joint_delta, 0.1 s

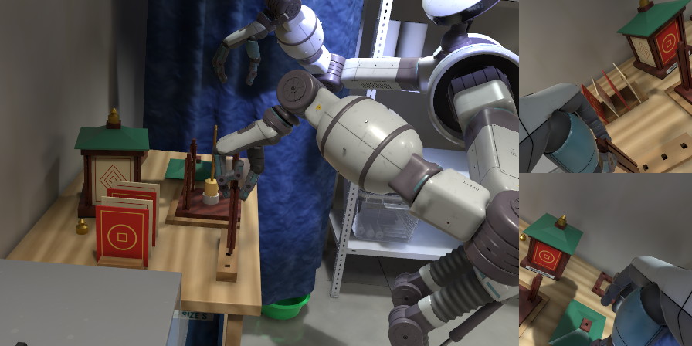R joints 106 23 -54 107 54 -100 48, 730 44 1131, 0 0 -100, 95 32 0, 55, tips 21 20 153, 30 96 155, 6 96 155. L joints 0 71 41 129 57 -82 43, 542 534 987, 0 0 -100, -95 -33 0, 3, tips 21 -40 153, 25 -73 155, 9 -54 79. Torso joints 405. Base. Camera 232 1475 1410, 25 -90 -35, -95 -30 10

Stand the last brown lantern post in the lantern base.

R500500500500500500500501t500500500 L525577432529492518614497t502492498i501509497m500500500 B500500500
